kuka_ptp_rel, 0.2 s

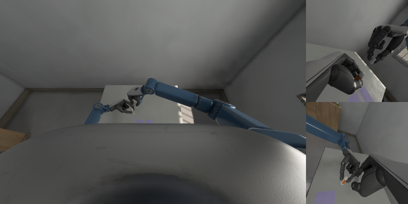R joints 41 20 -72 102 46 -58 14, 549 157 242, -15 8 -99, 50 87 0, 6, tips 21 47 176, 22 85 178, 9 64 89, -14 60 80, -31 59 72. L joints 0 24 -5 75 103 -73 -25, 530 200 147, -38 -86 -33, -92 40 0, 16, tips 22 -48 176, 33 -85 178, 9 -85 177, -15 -61 79, -31 -60 72. Torso joints 366. Camera 123 3 993, 51 0 -86, 1 -100 0

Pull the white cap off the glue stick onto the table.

R: PTP_REL {A1 0.20, A2 1.27, A3 0.42, A4 0.05, A5 1.33, A6 0.43, A7 -1.26}
R: GRIP(0.0)
L: PTP_REL {A1 0.00, A2 0.01, A3 0.03, A4 -0.05, A5 0.04, A6 -0.04, A7 -0.05}
L: GRIP(1.0)
